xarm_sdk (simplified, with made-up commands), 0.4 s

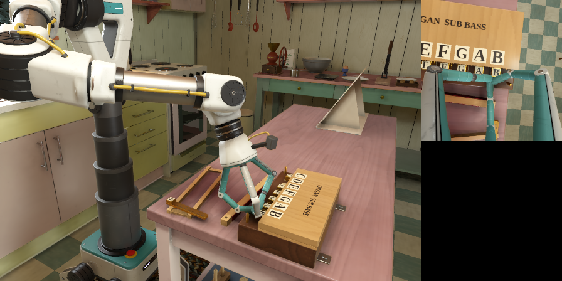R 646 -216 31, 39 -2 -92, -42 -90 -16, 0, tips 0 -4 165, 0 5 163, -7 0 166. Base. Camera 804 -779 438, -42 84 -35, 89 45 1
arm.set_servo_cartesian([646.3, -215.5, 30.9, -170.3, -21.2, -28.4])
arm.set_gripper_position(0)
arm.move_thumb(0.0, -4.2, 165.0)
arm.move_index(0.1, 5.3, 163.3)
arm.move_middle(-7.1, -0.2, 165.9)
base.move(0.0, 0.0, 0.0)

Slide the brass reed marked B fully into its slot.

arm.set_servo_cartesian([605.2, -220.7, 35.3, -169.4, -19.4, -31.8])
arm.set_gripper_position(27)
arm.move_thumb(0.0, -9.2, 167.6)
arm.move_index(8.3, 5.1, 167.2)
arm.move_middle(-8.1, 4.5, 167.0)
base.move(0.6, -0.4, 0.0)
